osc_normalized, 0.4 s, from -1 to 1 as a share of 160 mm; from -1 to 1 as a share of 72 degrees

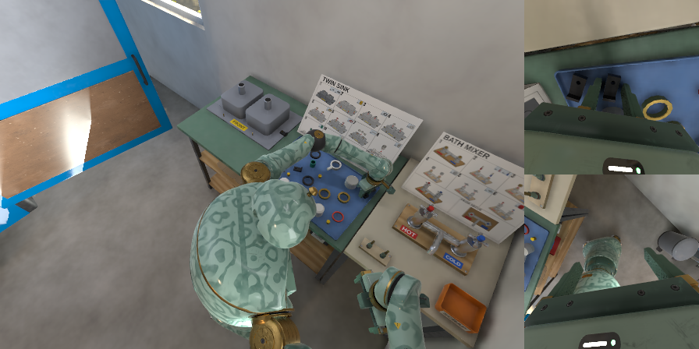R 366 -189 292, 0 0 -100, 0 -100 0, 110. L 619 288 19, 0 0 -100, -94 -34 0, 36. Base. Camera 92 -250 1067, 4 56 -83, 99 -12 -3

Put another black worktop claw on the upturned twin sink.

[0.000, 0.000, 0.000, 0.000, 0.000, 0.000, -1.00, -0.002, 0.004, -0.002, 0.000, 0.001, -0.007, 0.77, 0.000, 0.000, 0.000]
